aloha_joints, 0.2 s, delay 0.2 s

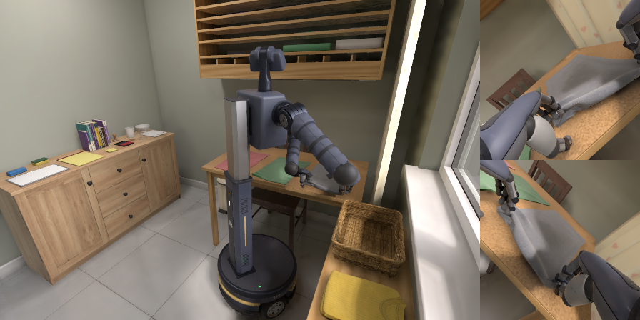R joints 14 59 -51 101 75 -23 -32, 433 -226 59, 10 13 -99, 63 76 17, 0, tips 14 42 123, 21 53 126, 5 47 124, -13 47 121, -27 49 109. L joints 57 -16 -132 92 31 -115 156, 315 -46 63, 28 13 -95, -85 -42 -31, 39, tips 15 -20 124, 21 -74 125, 4 -74 125, -13 -75 121, -28 -77 109. Torso joints 763. Base. Camera -574 -1112 788, 36 85 -39, 91 -40 -3
[0.994, -0.276, -2.308, 1.614, 0.533, -2.007, 2.717, 0.41, 0.015, -0.020, 0.124, 0.021, -0.074, 0.125, 0.004, -0.074, 0.125, -0.013, -0.075, 0.121, -0.028, -0.077, 0.109, 0.243, 1.025, -0.893, 1.764, 1.305, -0.402, -0.550, 0.00, 0.014, 0.042, 0.123, 0.021, 0.053, 0.126, 0.005, 0.047, 0.124, -0.013, 0.047, 0.121, -0.027, 0.049, 0.109, 0.763, 0.000, 0.000, 0.000]

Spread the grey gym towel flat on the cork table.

[0.998, -0.290, -2.315, 1.613, 0.552, -2.008, 2.728, 0.43, 0.015, -0.018, 0.124, 0.021, -0.075, 0.125, 0.004, -0.074, 0.125, -0.013, -0.074, 0.122, -0.027, -0.076, 0.109, 0.227, 1.043, -0.897, 1.766, 1.365, -0.360, -0.611, 0.00, 0.019, 0.069, 0.110, 0.019, 0.031, 0.116, 0.005, 0.041, 0.121, -0.013, 0.048, 0.122, -0.027, 0.049, 0.109, 0.762, 0.000, 0.000, 0.000]
